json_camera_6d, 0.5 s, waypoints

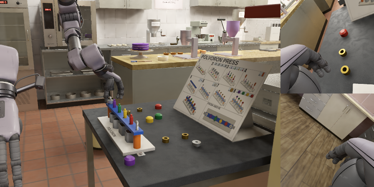R -247 147 519, 0 97 25, 36 24 -90, 96, tips 15 -12 123, 26 105 124, 5 106 125, -16 106 122, -40 102 103. L -115 20 1162, 0 97 25, -55 21 -81, 67, tips 11 -4 124, 24 -86 125, 5 -86 125, -11 -40 66, -27 -38 59. Base. Camera 397, 0 -97 -25
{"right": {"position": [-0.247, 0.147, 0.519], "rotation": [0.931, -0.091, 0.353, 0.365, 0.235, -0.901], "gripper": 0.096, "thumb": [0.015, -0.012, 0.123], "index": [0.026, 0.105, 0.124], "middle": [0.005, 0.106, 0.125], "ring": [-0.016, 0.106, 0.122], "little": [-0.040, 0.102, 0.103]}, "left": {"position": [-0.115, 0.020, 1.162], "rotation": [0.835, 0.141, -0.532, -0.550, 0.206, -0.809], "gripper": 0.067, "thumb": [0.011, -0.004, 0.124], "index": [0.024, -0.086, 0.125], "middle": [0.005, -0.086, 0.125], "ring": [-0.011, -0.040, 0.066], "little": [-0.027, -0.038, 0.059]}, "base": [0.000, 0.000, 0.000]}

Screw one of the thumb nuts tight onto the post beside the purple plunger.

{"right": {"position": [-0.246, 0.146, 0.520], "rotation": [0.931, -0.092, 0.353, 0.365, 0.236, -0.901], "gripper": 0.096, "thumb": [0.015, -0.012, 0.123], "index": [0.026, 0.105, 0.124], "middle": [0.005, 0.106, 0.125], "ring": [-0.016, 0.106, 0.122], "little": [-0.040, 0.102, 0.103]}, "left": {"position": [-0.114, 0.019, 1.163], "rotation": [0.837, 0.136, -0.530, -0.547, 0.210, -0.810], "gripper": 0.052, "thumb": [0.022, -0.021, 0.124], "index": [0.024, -0.086, 0.125], "middle": [0.005, -0.086, 0.125], "ring": [-0.012, -0.040, 0.065], "little": [-0.027, -0.037, 0.059]}, "base": [0.000, 0.000, 0.000]}
